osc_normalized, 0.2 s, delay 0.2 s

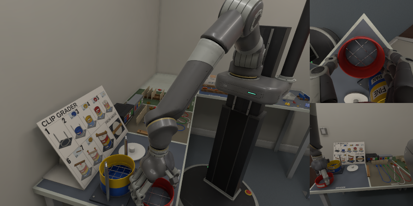R 662 16 48, 0 0 -100, 96 -29 0, 124, tips 0 -75 177, 30 67 179, 0 72 178, -30 67 179. Base. Camera 1002 323 601, -65 -64 -42, -72 69 5

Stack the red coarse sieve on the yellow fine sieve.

[0.013, -0.049, 0.308, 0.000, 0.000, 0.000, -0.42, 0.000, 0.000, 0.000, 0.000, 0.000, 0.000, 0.000, 0.000, 0.000, 0.000, 0.000, 0.000, 0.000, 0.000, 0.000]
